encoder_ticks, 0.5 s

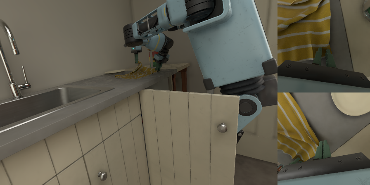R joints 118 22 -108 68 105 -75 -15, 608 -147 993, 5 8 -100, 84 -54 0, 2. L joints 100 -5 -100 98 49 -81 90, 418 -142 927, 48 -17 -86, -33 -94 0, 14. Torso joints 467. Base. Camera -97 839 1064, 57 -78 -26, -82 -56 -12
3390,2299,814,2824,3244,1200,1883,2,3183,1992,914,3166,2604,1122,3067,14,467,0,0,2048

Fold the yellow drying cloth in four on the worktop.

3399,2294,791,2817,3256,1220,1959,2,3180,1992,912,3162,2604,1126,3066,14,467,0,0,2048
